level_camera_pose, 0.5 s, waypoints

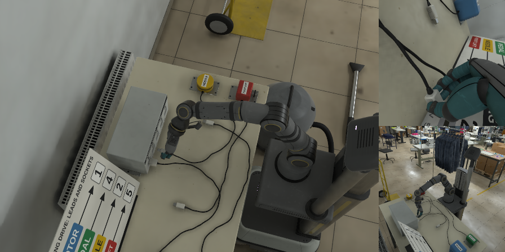R -85 1577 639, -36 93 10, -25 0 -97, 12, tips 13 28 104, 18 53 105, 4 53 106. Base. Camera 1633, 0 90 43, 100 0 0
R479894410464593510475500403012t500500500i500500500m500500500 B500500500

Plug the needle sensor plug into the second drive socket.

R477894411464593509475499403000t502521492i499487495m500491497
